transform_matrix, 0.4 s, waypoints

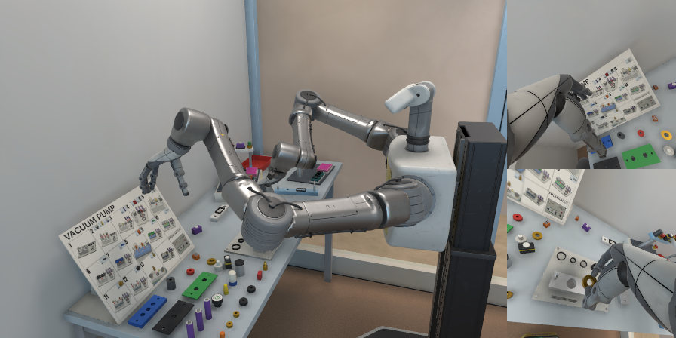R 531 14 920, -16 6 -98, 92 -34 -17, 12, tips 17 32 123, 18 72 123, 7 49 67, -12 46 60. L 743 302 1112, 0 0 -100, -100 0 0, 104, tips 9 10 133, 25 -112 135, 6 -113 135, -11 -113 131. Base. Camera 145 1240 1583, 31 -88 -36, -95 -31 -5
right matrix: 0.345 0.925 -0.161 0.531 0.939 -0.339 0.064 0.014 0.004 -0.173 -0.985 0.920; gripper: 0.012; thumb: 0.017 0.032 0.123; index: 0.018 0.072 0.123; middle: 0.007 0.049 0.067; ring: -0.012 0.046 0.060
left matrix: 0.000 -1.000 -0.002 0.743 -1.000 0.000 0.000 0.302 0.000 0.002 -1.000 1.112; gripper: 0.104; thumb: 0.009 0.010 0.133; index: 0.025 -0.112 0.135; middle: 0.006 -0.113 0.135; ring: -0.011 -0.113 0.131
base: 0.000 0.000 0.000

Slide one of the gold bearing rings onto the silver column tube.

right matrix: -0.101 0.979 -0.178 0.535 0.995 0.100 -0.012 -0.116 0.006 -0.178 -0.984 0.925; gripper: 0.000; thumb: 0.018 0.043 0.119; index: 0.019 0.064 0.120; middle: 0.007 0.049 0.068; ring: -0.011 0.046 0.060
left matrix: 0.000 -1.000 -0.002 0.743 -1.000 0.000 0.001 0.301 -0.001 0.002 -1.000 1.112
